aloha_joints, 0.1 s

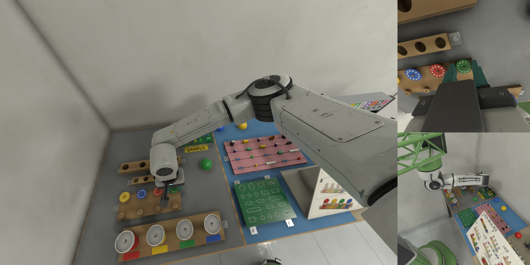R joints 32 76 -116 95 -107 65 -86, 726 127 26, 0 1 -100, -41 -91 0, 38. Torso joints 540. Base. Camera 506 152 616, 53 -35 -77, -55 -83 0
[0.559, 1.332, -2.033, 1.650, -1.869, 1.140, -1.506, 0.41, 0.540, 0.000, 0.000, 0.000]

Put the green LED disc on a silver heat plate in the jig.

[0.562, 1.345, -2.026, 1.664, -1.860, 1.148, -1.502, 0.38, 0.540, 0.000, 0.000, 0.000]
